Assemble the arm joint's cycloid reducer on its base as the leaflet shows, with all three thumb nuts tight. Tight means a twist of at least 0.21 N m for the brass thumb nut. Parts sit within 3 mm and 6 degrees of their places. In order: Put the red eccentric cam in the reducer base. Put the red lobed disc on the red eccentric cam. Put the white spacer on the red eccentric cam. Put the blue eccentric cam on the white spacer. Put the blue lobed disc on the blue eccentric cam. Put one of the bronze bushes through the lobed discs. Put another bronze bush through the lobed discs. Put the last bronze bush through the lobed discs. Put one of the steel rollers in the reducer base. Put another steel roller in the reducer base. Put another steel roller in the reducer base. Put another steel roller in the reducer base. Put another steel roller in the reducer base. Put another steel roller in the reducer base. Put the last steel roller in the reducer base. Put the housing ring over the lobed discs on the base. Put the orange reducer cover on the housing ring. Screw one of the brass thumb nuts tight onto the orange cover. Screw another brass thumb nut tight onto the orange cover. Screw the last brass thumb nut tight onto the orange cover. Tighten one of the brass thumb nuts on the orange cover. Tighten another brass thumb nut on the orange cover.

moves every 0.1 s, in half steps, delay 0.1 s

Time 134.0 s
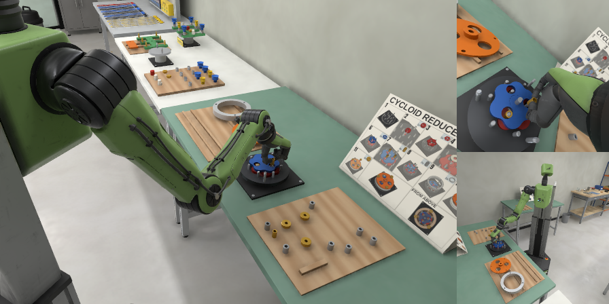C534 R543663483500600500583500556002t518534606i519557608m507545564r490542557e488629405

R500512500
R500514500
R500512500
R498508499
hold
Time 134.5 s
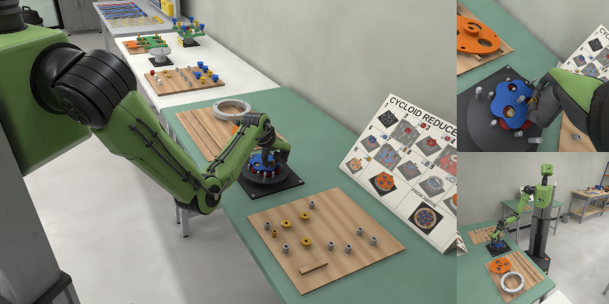C534 R543666483500600500583500556002t518534606i519557608m507545564r490542557e487630405

hold
hold
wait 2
R500504500
R500508500500498500500t501502499
Rt500501500i500499500
